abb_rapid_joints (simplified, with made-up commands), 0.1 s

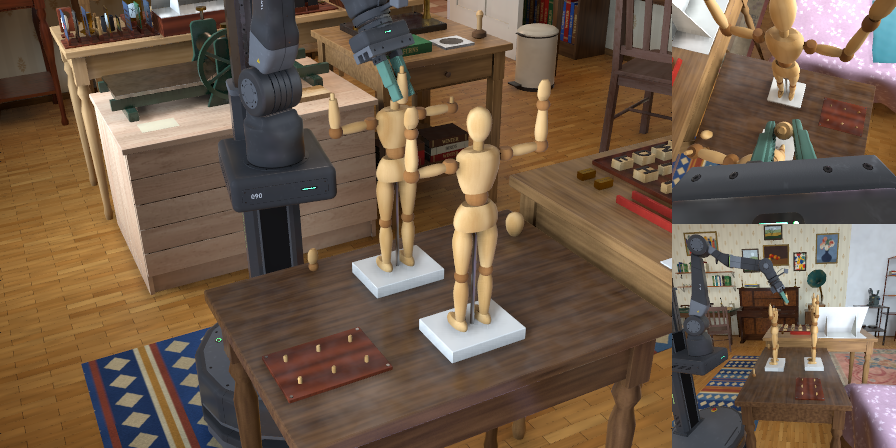R joints -24 17 82 3 52 -8, 573 167 1178, 44 24 -86, 50 -87 1, 21. Torso joints 466. Base. Camera 1894 -256 1638, -87 19 -46, 24 97 -5
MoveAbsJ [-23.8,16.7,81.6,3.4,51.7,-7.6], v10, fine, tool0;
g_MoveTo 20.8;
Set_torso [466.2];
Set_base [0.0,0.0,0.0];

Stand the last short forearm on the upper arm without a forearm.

MoveAbsJ [-31.7,14.6,82.7,-1.4,52.5,2.7], v400, fine, tool0;
g_MoveTo 15.8;
Set_base [0.0,-0.2,0.0];
